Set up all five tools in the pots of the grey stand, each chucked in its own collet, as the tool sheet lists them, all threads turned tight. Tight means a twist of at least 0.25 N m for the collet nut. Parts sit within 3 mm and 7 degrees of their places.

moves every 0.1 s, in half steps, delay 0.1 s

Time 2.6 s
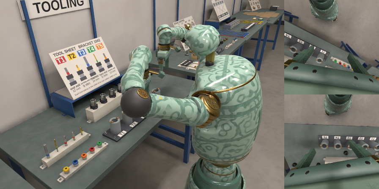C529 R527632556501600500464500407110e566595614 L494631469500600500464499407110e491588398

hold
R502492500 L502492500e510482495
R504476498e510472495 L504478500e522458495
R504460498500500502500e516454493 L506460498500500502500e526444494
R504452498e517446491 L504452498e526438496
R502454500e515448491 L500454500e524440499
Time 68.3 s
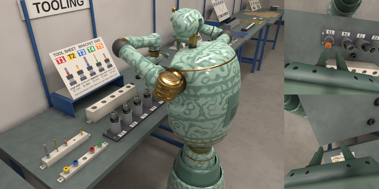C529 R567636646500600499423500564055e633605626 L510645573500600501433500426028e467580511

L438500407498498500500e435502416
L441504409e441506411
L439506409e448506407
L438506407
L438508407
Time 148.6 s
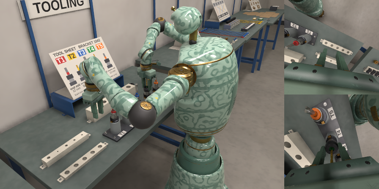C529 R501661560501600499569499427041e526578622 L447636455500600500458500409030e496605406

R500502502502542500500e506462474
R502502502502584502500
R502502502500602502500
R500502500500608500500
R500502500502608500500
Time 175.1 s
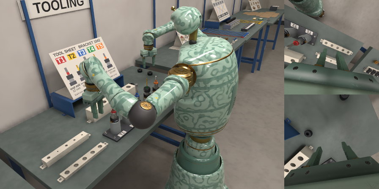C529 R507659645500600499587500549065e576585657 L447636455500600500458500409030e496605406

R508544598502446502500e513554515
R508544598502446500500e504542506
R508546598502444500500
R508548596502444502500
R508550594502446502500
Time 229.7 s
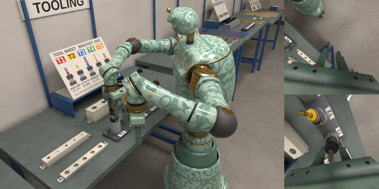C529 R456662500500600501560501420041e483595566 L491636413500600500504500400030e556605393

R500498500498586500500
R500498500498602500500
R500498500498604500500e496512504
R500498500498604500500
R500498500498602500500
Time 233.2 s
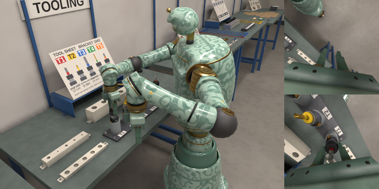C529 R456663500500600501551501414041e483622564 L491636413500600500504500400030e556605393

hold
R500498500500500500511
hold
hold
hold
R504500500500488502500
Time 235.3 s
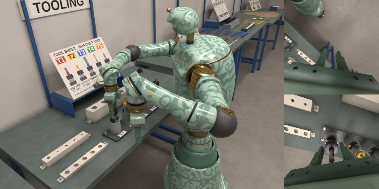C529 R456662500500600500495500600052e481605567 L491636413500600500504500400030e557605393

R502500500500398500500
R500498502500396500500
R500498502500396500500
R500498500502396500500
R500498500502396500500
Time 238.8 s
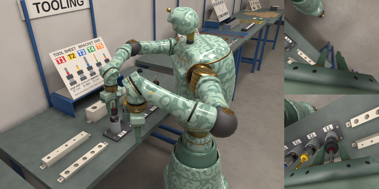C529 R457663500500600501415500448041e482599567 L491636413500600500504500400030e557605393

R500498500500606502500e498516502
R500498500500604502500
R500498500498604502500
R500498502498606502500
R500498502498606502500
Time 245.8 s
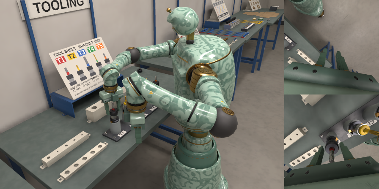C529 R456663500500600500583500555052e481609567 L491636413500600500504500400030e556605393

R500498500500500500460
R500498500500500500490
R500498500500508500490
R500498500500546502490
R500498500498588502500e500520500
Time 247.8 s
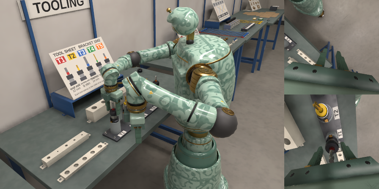C529 R456662500500600500579500439058e481615567 L491636413500600500504500400030e556605393

R503428520502482500500
R506420542502470500500
R510436570500466498500
R513462589500464498500
R514482601502464498500e488496599
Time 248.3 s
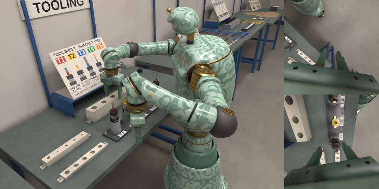C529 R458644511499600500591500459064e479603576 L491636413500600500504500400030e556605393

R514494605502464500500
R514506603502464498500
R514512605502464498500
R514518605502464498500
R514520605502464498500
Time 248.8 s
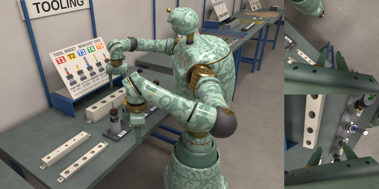C529 R461644539499600500600501492064e478604605 L491636413500600500504500400030e556606393

R514522603502464498500
R514524603502464498500
R514526601502464498500
R514528601502464500500
R514528599502464500500
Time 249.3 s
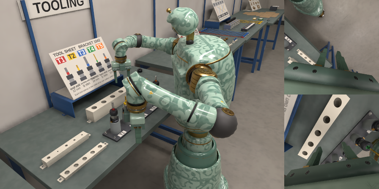C529 R465652570499600500595501530064e492606637 L491636413500600500504500400030e556606393

R514528601502464498500
R514528599500464500500
R514530597500466500500
R514532597502466500500
R512534597502464500500
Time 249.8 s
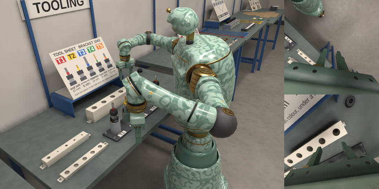C529 R469660598500600500579500561064e511608657 L491636413500600500504500400030e556606393

R512534597502464500500
R512536595502464500500
R512540593500464500500
R511544591500466500500
R511550585502466502500
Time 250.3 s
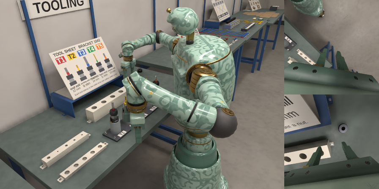C529 R472671625500600500554500584064e531610666 L491636413500600500504500400030e556606393

R509554578502468502500
R505550554502478500500
R504542528500488500500
R503524510
hold
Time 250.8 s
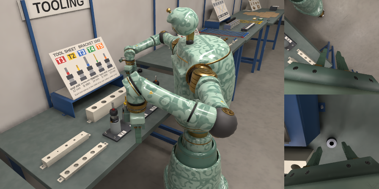C529 R474684638500600500537500593064e537611668 L491636413500600500504500400030e556606393

hold
hold
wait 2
R500518498
R500538496
R500542496
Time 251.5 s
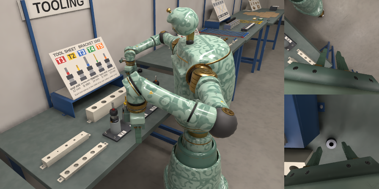C529 R474687637500600500538500593064e536612667 L491636413500600500504500400030e556606393

R502534498
R502520500
hold
hold
R500498500500500500460
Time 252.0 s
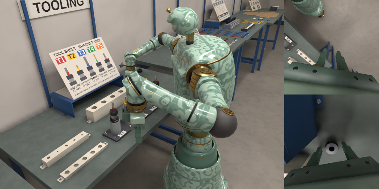C529 R474693637500600500538500593064e535614667 L491636413500600500504500400030e556606393

R500498500500500500460
R500500500500500500460
R500500500500500500490
R500500500500500500490
R500500500500500500490
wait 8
R500476498
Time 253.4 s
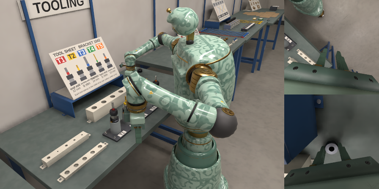C529 R474693637500600500538500593040e535614667 L491636413500600500504500400030e556606393

R501448490
R502428470
R501420450
R500430434500496498500e469484492
R500442428500488498500
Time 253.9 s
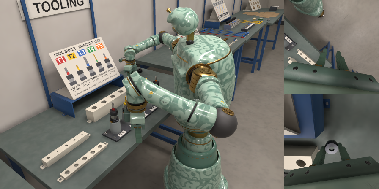C529 R473677629499600500538500593040e533610667 L491636413500600500504500400030e556605393

R500454432502464500500
R500464438500440500500
R498468440500428500500
R500470438500422500500
R500472438500422500500
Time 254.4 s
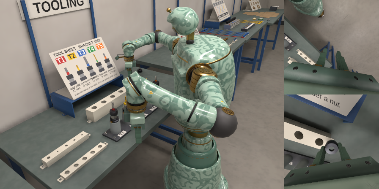C529 R473666612500600501497499600040e524608663 L491636413500600500504500400030e556605393

R500472438500422500500
R500472438500422500500
R500472436500422500500
R500474436500424500500
R500474436500422500500e454474463
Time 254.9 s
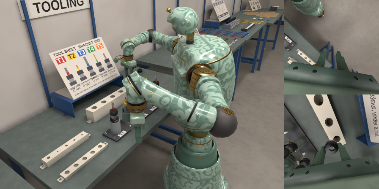C529 R473658593500600501424499565040e508603654 L491636413500600500504500400030e556605393

R500474436500422498500e456468461
R500474436500424498500
R500476436500422500500
R500476436500422500500
R500476436500424500500
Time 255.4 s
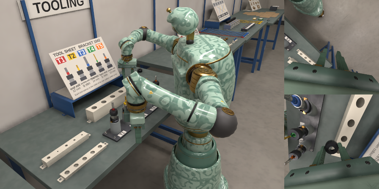C529 R473652576500600501400500502040e498597644 L491636413500600500504500400030e556605393

R500478436500422500500
R500478436498422500500
R500478436498424500500
R500478434500422500500
R498480434500422500500
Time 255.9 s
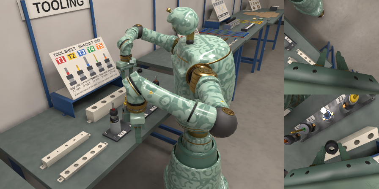C529 R472646558500600500426500433040e489589628 L491636413500600500504500400030e556605393

R500480436500424500500
R500482436500424500500
R500482434500422500500
R500484434500422500500
R500488432500422500500
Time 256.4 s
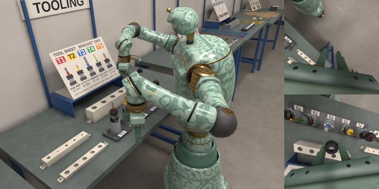C529 R472640538500600501499501400040e483582607 L491636413500600500504500400030e556605393

R500492434500422500500
R500502438498426500500
R501514446498434500500
R500524466500456500500
R499528484500478500500
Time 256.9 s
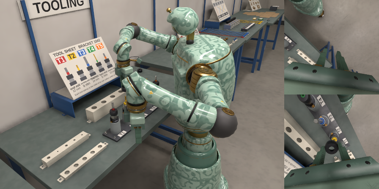C529 R472641522500600500559500419040e482580593 L491636413500600500504500400030e556605393

R500518496
hold
hold
R502498500
hold
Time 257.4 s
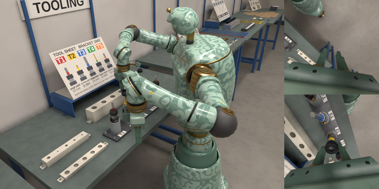C529 R472645520500600500567500425040e481583591 L491636413500600500504500400030e556605393

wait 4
R500516500500490500500
R498532500498482500500
R498538500498480502500
R500536502500482502500
R502532502500484500500
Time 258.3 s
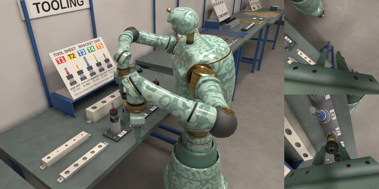C529 R471652520500600500575500434040e480587591 L491636413500600500504500400030e556605393

R502530500500484500500
R500526500500490500500e498508496
R500520500500494500500e500502496
R502516502
R502516502
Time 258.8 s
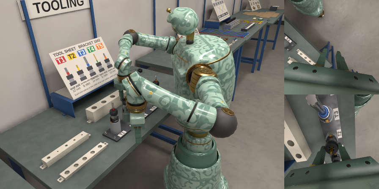C529 R471660520500600500582500443040e479589590 L491636413500600500504500400030e556605393

R500510500
hold
hold
hold
R502502502500546500500
R502502500500592500500
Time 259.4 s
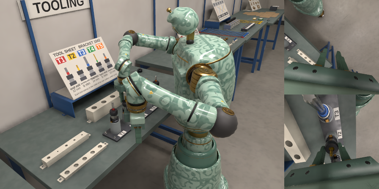C529 R471661519500600500582500443040e479590590 L491636413500600500504500400030e556605393

R502502500498606500500
R502502500498606500500
R500502500498606498500
R500502500498608498500
R500502500498608500500e496524504
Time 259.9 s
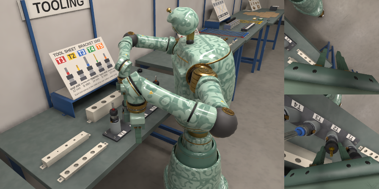C529 R471661519500600500501500400040e479593590 L491636413500600500504500400030e556605393

R500502500498608500500
R500502500498608500500
R500502500498608500500
R500502500498608500500
R500502500498606502500e496528504
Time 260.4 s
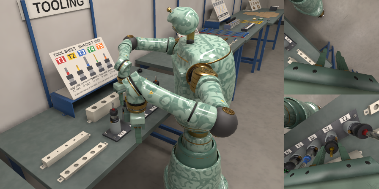C529 R471661519500600500415501448040e478598591 L491636413500600500504500400030e557605393

R500502500498606502500
R500502500498608500500
R500502500498608500500
R500502500498608500500
R500502500500608500500e500532500
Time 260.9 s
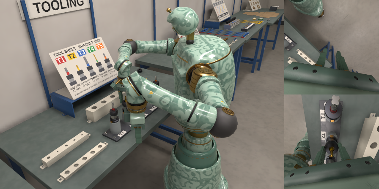C529 R471662519500600500416500554040e477606592 L491636413500600500504500400030e556605393

R500500500500608500500
R500500500498608500500
R500500500498608500500
R500500500498608500500
R500500500498606500500
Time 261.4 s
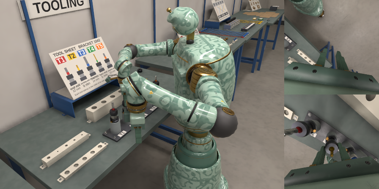C529 R471662520500600500493499600040e477612591 L491636413500600500504500400030e557605393

R500500500498606500500e504538498
R500500500496606500500e502530498
R500500500498606500500e502514500
R500500500498606500500e500504500
R500500500498606502500e500500502
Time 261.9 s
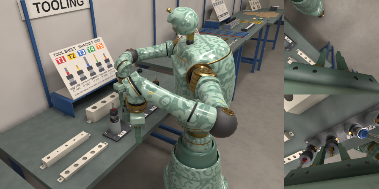C529 R471662520500600500582499557040e478618590 L491636413500600500504500400030e556605393

R500500500498606500500
R500500500498606500500
R500500500498606502500
R500500500498606500500
R500500500498596500500
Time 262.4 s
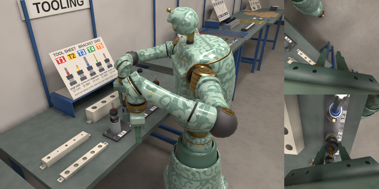C529 R471662520500600500591500460041e479623590 L491636413500600500504500400030e556605393

R500500500500560500500
hold
hold
hold
R500500500498500500512
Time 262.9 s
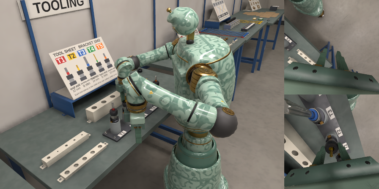C529 R471662520500600500563501422040e480629587 L491636413500600500504500400030e556605393

hold
hold
hold
R502500500500474500500
R502500500502432500500e491462511
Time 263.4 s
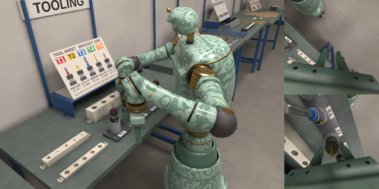C529 R471662520500600500565500424052e480629588 L491636413500600500504500400030e556605393

R502498500502404500500
R502498500500394500500
R502500502500392500500
R500500502502394500500
R500498500502394500500
